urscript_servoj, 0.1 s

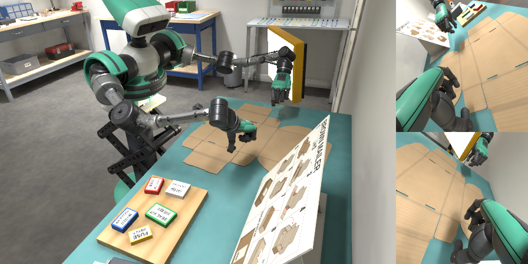R joints 85 30 -46 52 95 -88 -65, 652 -185 77, 3 10 -99, 16 98 11, 29, tips 16 17 107, 16 77 108, 6 44 74, -10 41 66, -21 39 60. L joints 81 27 -39 53 89 -90 -61, 649 171 73, 1 -11 -99, -19 98 -11, 29, tips 16 -17 107, 16 -77 107, 6 -44 75, -10 -40 66, -21 -39 59. Torso joints 187. Base. Camera 972 -897 616, -48 70 -53, 84 54 -5
servoj([1.4768, 0.5170, -0.8011, 0.9004, 1.6542, -1.5402, -1.1260]) # right
rq_move(178) # right
set_thumb([0.016, 0.017, 0.107]) # right
set_index([0.016, 0.077, 0.108]) # right
set_middle([0.006, 0.044, 0.074]) # right
set_ring([-0.010, 0.041, 0.066]) # right
set_little([-0.021, 0.039, 0.060]) # right
servoj([1.4159, 0.4679, -0.6808, 0.9325, 1.5462, -1.5724, -1.0645]) # left
rq_move(179) # left
set_thumb([0.016, -0.017, 0.107]) # left
set_index([0.016, -0.077, 0.107]) # left
set_middle([0.006, -0.044, 0.075]) # left
set_ring([-0.010, -0.040, 0.066]) # left
set_little([-0.021, -0.039, 0.059]) # left
set_torso([0.187])
set_base([0.000, 0.000, 0.0000])

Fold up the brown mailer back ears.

servoj([1.4807, 0.5076, -0.8031, 0.8787, 1.6510, -1.5408, -1.1438]) # right
set_index([0.016, 0.078, 0.108]) # right
set_ring([-0.010, 0.040, 0.066]) # right
servoj([1.4438, 0.4370, -0.6891, 0.8504, 1.5466, -1.5954, -1.1523]) # left
set_thumb([0.015, -0.017, 0.106]) # left
set_index([0.016, -0.078, 0.107]) # left
